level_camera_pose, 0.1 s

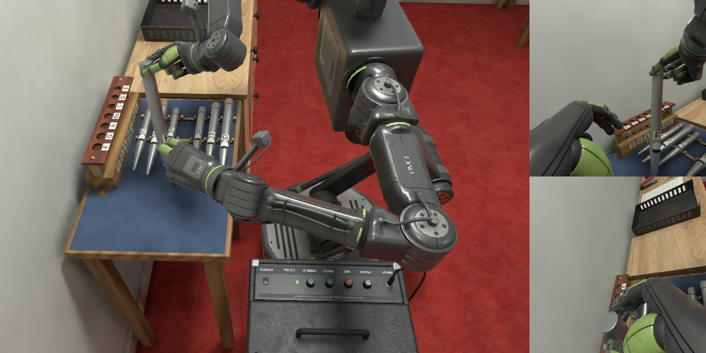R -256 605 784, -90 40 -18, -4 32 95, 24, tips 15 28 124, 24 66 125, 6 67 126, -10 42 56, -22 41 51. L -147 667 569, -21 76 61, 85 45 -27, 69, tips 15 -5 124, 24 -88 126, 6 -89 125, -10 -40 66, -21 -39 60. Base. Camera 1717, 1 79 62, 100 -1 0
R436651446410540482496532595024t500500500i500500500m500500500r500500500l500500500 L463667392479576561585545473069t500500500i500500500m500500500r500500500l500500500 B500500500

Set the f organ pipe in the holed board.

R436643440410536474482524595009t503522493i499491497m500488496
